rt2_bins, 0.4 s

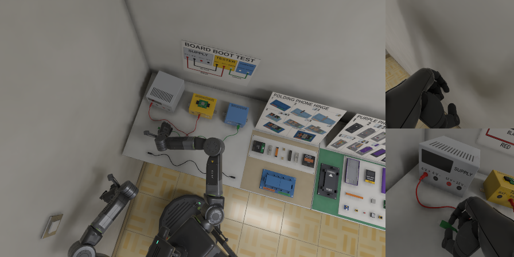R 625 -342 34, 32 13 -94, 39 -92 1, 2, tips 18 34 106, 18 57 108, 6 45 63, -10 42 56, -22 42 51. L 525 96 178, 50 1 -87, 1 -100 -1, 14, tips 17 -26 107, 17 -67 108, 7 -43 74, -10 -40 66, -22 -39 60. Base. Camera 219 -235 1416, 19 -18 -97, -69 -72 0

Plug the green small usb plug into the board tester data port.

0 106 102 161 127 121 73 255 128 133 125 129 124 124 128 128 128 128 128 128 128 128 128 128 128 128 128 128 128 217 128 128 128 128 128 128 128 128 128 128 128 128 128 128 128 128 128 128
